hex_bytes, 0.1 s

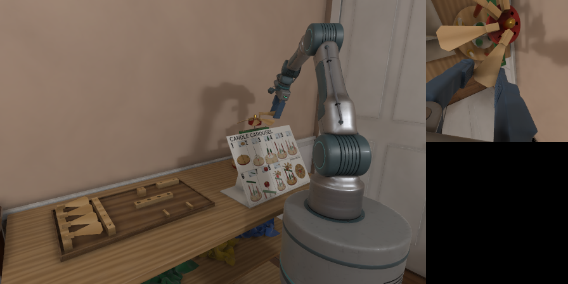R 333 191 1384, -20 91 37, -10 -40 91, 45. Base. Camera 507, 0 25 97, 100 0 0

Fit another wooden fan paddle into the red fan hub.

7F97F58247F47EF7D79C9800800800
